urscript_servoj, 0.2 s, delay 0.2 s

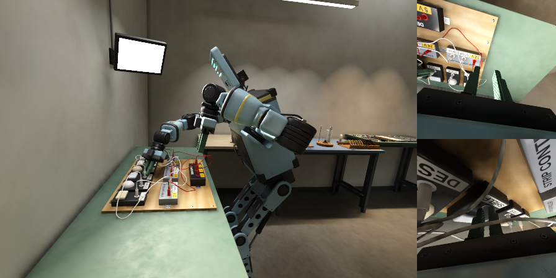R joints 106 -1 -97 62 81 -39 6, 613 163 43, 32 57 -76, -87 50 0, 10. L joints 149 89 -98 128 -81 101 -139, 367 419 243, 20 1 -98, -3 100 0, 27. Torso joints 417. Base. Camera 443 1168 443, -13 -97 -21, -99 13 5
servoj([1.8554, -0.0259, -1.6983, 1.0770, 1.4144, -0.6800, 0.1123]) # right
rq_move(231) # right
servoj([2.6092, 1.5562, -1.7057, 2.2258, -1.4167, 1.7694, -2.4320]) # left
rq_move(193) # left
set_torso([0.417])
set_base([0.000, 0.000, 0.0000])

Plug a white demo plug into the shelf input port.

servoj([1.8562, -0.0250, -1.6969, 1.0765, 1.4177, -0.6842, 0.1093]) # right
rq_move(192) # right
